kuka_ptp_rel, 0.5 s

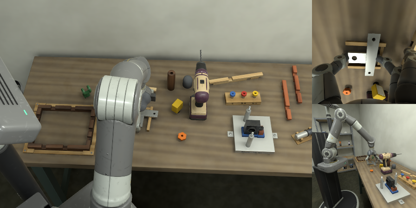R joints -31 21 11 116 -19 49 -8, 424 312 27, 2 1 -100, 76 65 2, 74, tips 0 -54 176, 30 113 166, 0 43 177, -30 113 166. Torso joints 689. Base. Camera -69 -349 1282, 38 43 -82, 74 -67 -1

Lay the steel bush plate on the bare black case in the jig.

PTP_REL {A1 2.08, A2 -3.58, A3 1.11, A4 -0.15, A5 -0.34, A6 4.47, A7 -6.54}
GRIP(59.3)
SET_index({index_x 0.0, index_y -12.3, index_z 6.2})
SET_ring({ring_x 0.0, ring_y -12.3, ring_z 6.2})
